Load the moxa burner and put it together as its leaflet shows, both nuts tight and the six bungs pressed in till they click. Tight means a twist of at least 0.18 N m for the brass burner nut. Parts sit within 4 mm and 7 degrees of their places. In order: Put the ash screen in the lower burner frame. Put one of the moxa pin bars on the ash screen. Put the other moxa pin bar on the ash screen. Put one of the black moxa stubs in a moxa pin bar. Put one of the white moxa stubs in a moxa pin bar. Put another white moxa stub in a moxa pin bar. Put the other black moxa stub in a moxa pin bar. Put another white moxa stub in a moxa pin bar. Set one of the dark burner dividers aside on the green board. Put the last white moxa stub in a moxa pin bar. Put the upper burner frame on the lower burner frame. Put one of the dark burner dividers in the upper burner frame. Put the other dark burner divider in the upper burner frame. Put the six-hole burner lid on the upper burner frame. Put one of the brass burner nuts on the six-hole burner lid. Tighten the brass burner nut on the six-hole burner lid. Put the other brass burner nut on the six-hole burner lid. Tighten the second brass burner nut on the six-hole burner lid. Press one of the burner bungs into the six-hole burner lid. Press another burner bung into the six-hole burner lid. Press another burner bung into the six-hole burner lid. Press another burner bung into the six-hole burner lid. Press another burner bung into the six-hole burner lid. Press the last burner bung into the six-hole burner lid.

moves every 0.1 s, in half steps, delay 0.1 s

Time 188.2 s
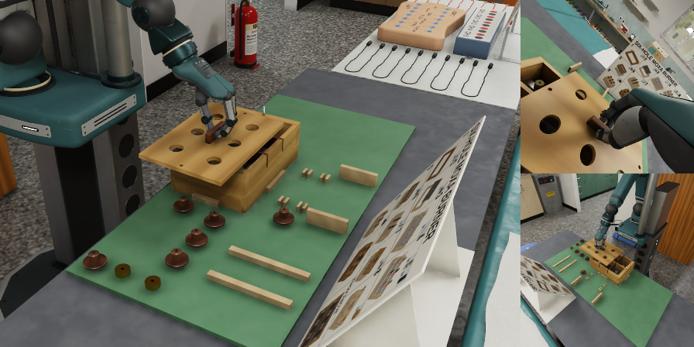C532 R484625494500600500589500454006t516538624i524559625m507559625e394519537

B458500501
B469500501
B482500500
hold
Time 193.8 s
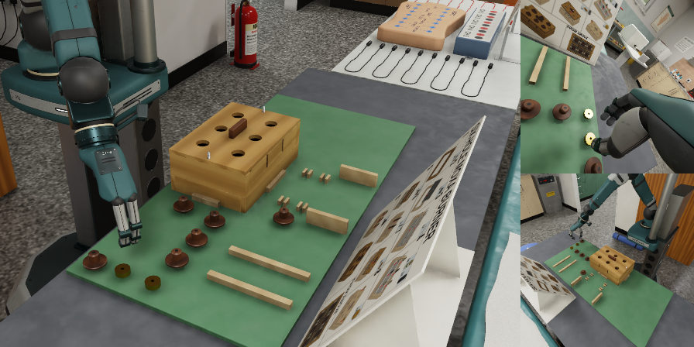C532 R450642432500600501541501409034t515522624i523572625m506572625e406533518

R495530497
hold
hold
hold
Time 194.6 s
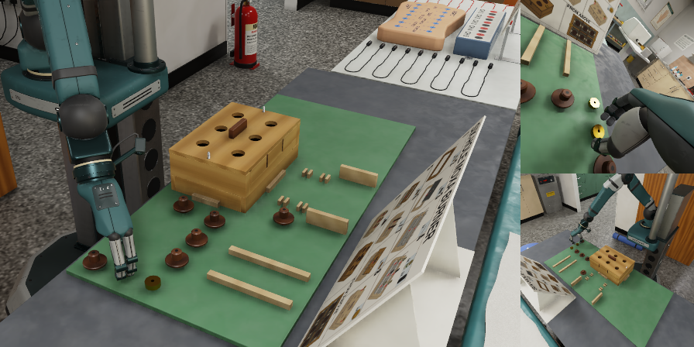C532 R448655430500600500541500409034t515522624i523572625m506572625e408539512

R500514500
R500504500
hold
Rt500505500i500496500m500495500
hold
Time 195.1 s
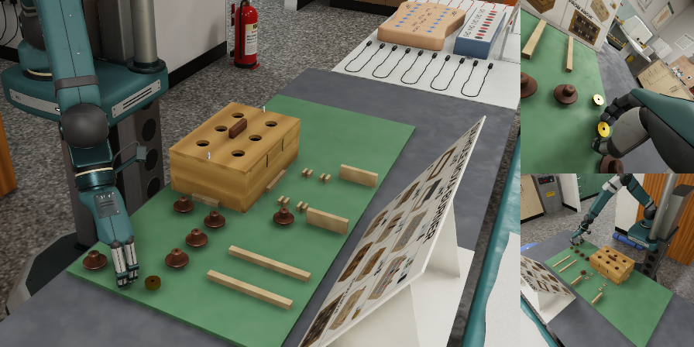C532 R448658430500600500541500409034t515522624i523572625m506572625e409541510

Rt500505500m500495500
Rt500504500i500496500m500495500
Rt499504500m500495500
Ri500496500m500495500
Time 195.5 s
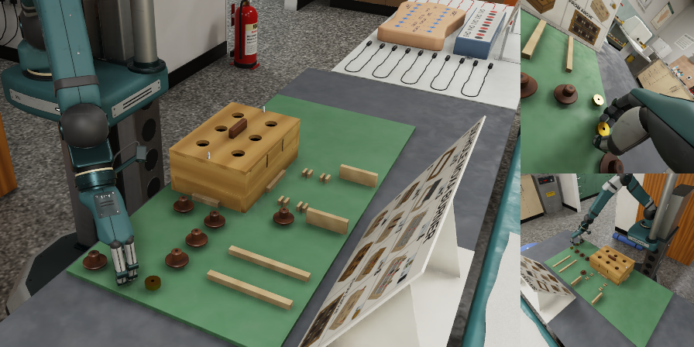C532 R448658430500600500541500409024t516528624i523567625m506566625e409541510

Rt500499500i500496500m500499500
hold
Rt500504499i500501500m500498499
Rt501509498i500500499m500496498
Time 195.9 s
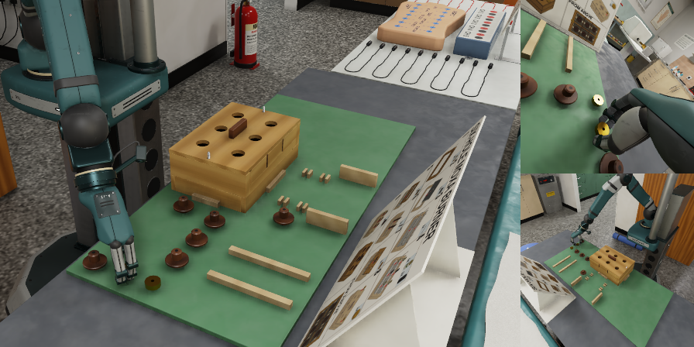C532 R448658430500600500541500409021t515527625i524564625m506563626e409541510

R500496500t500507499m500497499
R501470502
R502440506i500497500m500497499
R508416516500498500500
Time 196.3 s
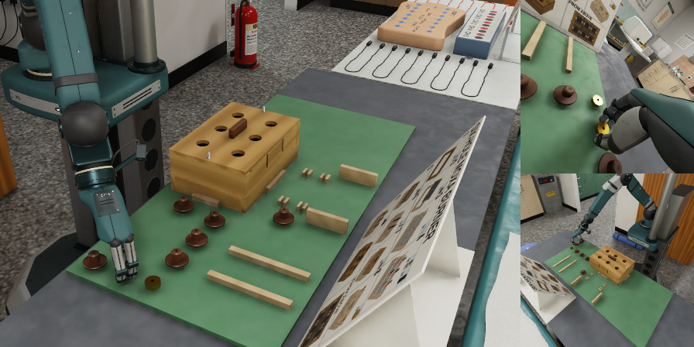C532 R449656430500600500541500409019t515530624i524565625m506563625e408540511

R516404529500496500500t500505499m500496499
R527410547500492500500t500506498
R533422564500488500500t500507498i499497499m500496499
R543444577501484502500t501508498m500495498
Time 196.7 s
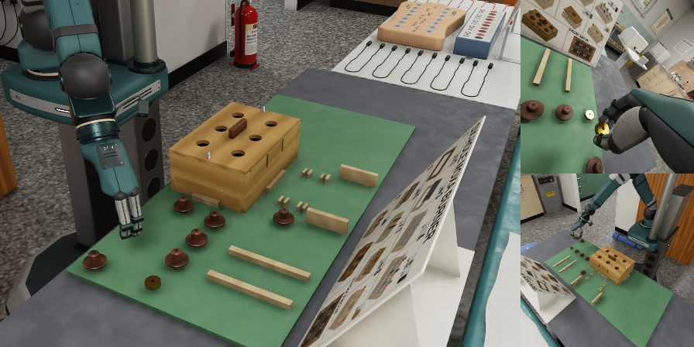C532 R452637437500600500544500410019t515530624i524564625m506562625e405530523

R550462588502482501500
R554480595502482499500
R555492597500480500500
R555498599500478500500
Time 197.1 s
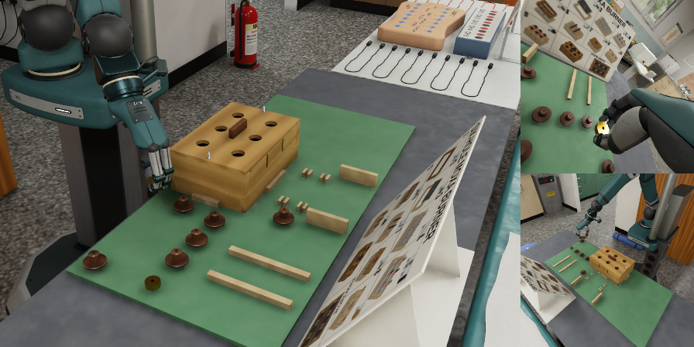C532 R461628454500600500555500416018t516530624i524564625m507562625e403523536

R557500599502478499500
R557502599502478499500
R554504595502478499500
R543506577500482500500
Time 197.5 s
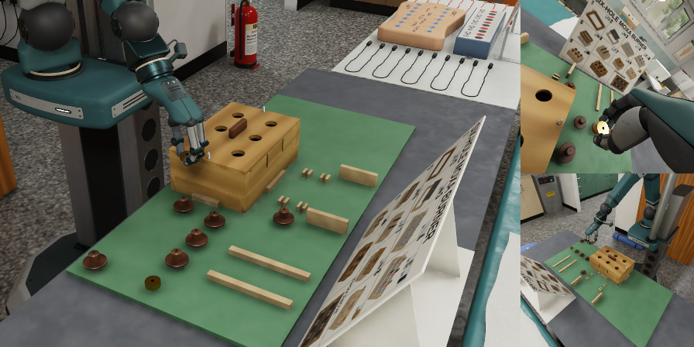C532 R472628475500600500568500426018t516530624i523564625m507562625e403521545

R531508556500486500500
R521504532
R510502514502498499500
hold
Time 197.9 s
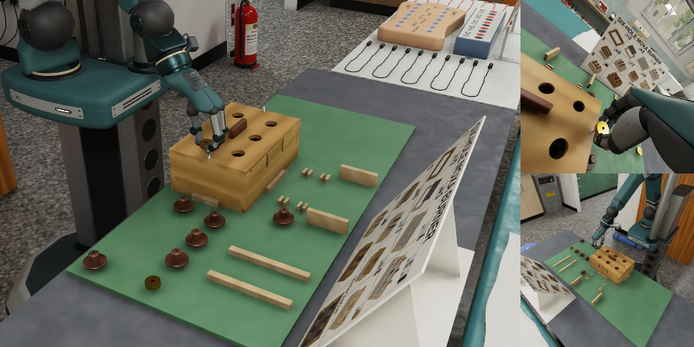C532 R479629486500600500575500434018t516530624i523564625m507562625e404520548

hold
hold
hold
R500500500501504498500t499507498
R500502500500506494500
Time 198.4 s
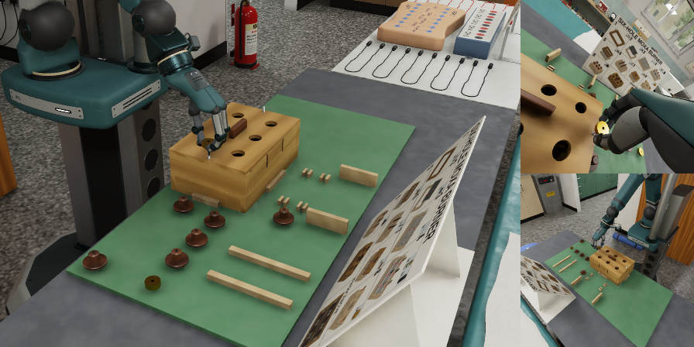C532 R479629487500600500575500434018t516530624i523564625m507562625e404520548

R498506501500506494500
R498510501501504496500
R500514500
R500516500
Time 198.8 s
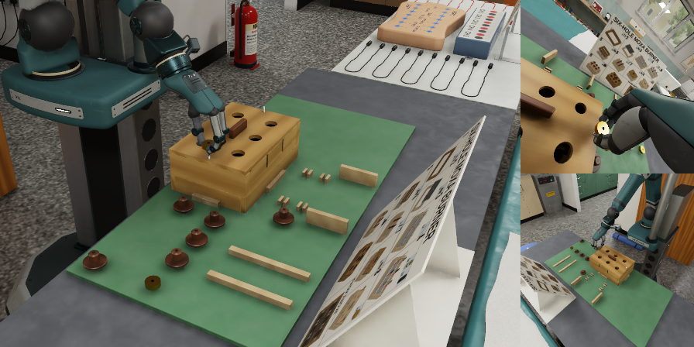C532 R479630487504600501572498431018t515530624i523564625m507562625e404520548

hold
R498506501
Rt501505499i500496499m500501500
Rt501504499m500502501
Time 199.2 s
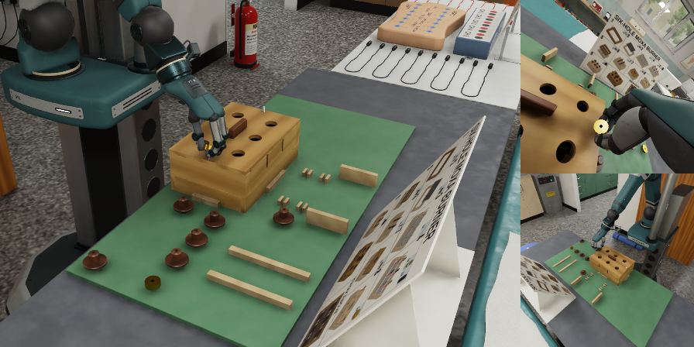C532 R479632487504600501572498431016t514531624i524565625m507559624e405521547

hold
R500504500t502504499
R500510500t502502500i499497500m500499500
R500512500
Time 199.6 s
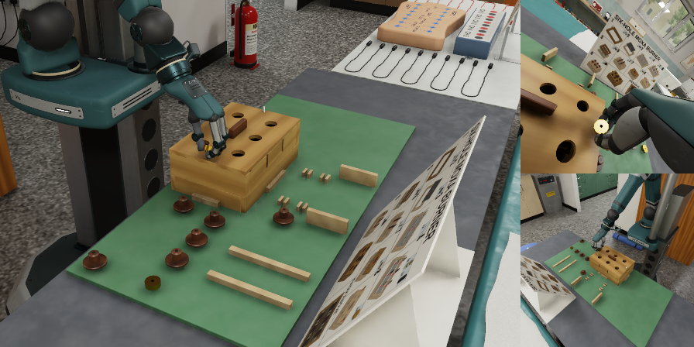C532 R479633487504600501572498431017t514531624i524565625m507561625e405521547

R500510500t501502500i499498500
Rt499500500i500499499m500501500
Rt499498500i501501499m500502500
Rt499495500i501504500m500504500
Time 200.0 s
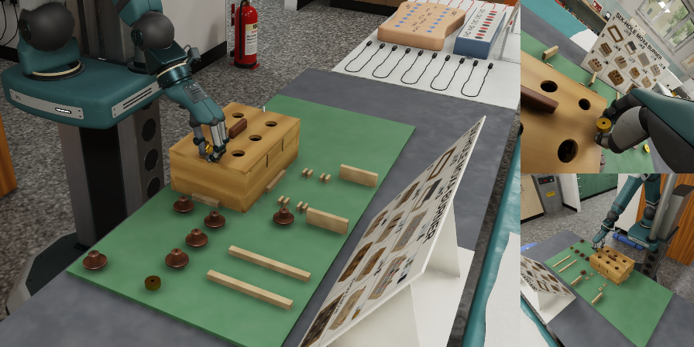C532 R479635487504600501572498431015t515532624i524565626m507560625e406521546

Rt500493500i500506500m500506500
Rt500490500i500506500m500509500
Rt501493500i499503500
hold
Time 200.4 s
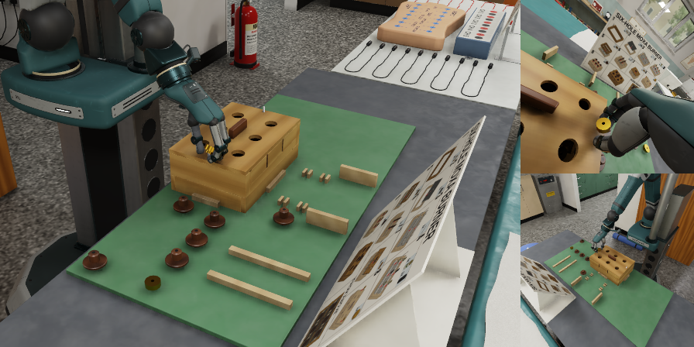C532 R479635487504600501572498431028t514526624i524570625m507566625e406521546

Rt500499500
Rm500501500
hold
hold
